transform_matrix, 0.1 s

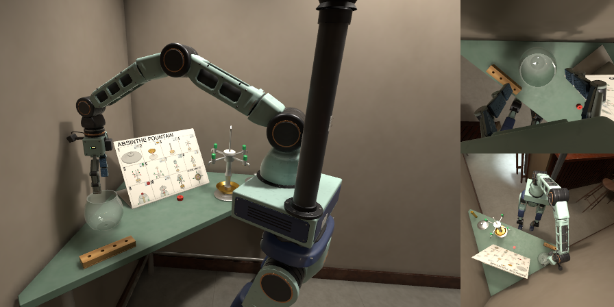R 636 198 187, 0 0 -100, 73 -69 0, 126. Base. Camera -226 706 658, 50 -80 -35, -84 -54 5
matrix: 0.687 0.727 -0.004 0.636 0.727 -0.687 -0.002 0.198 -0.004 -0.002 -1.000 0.187; gripper: 0.126
base: 0.000 0.000 0.000

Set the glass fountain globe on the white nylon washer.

matrix: 0.687 0.727 0.003 0.637 0.727 -0.687 0.004 0.199 0.005 0.000 -1.000 0.184
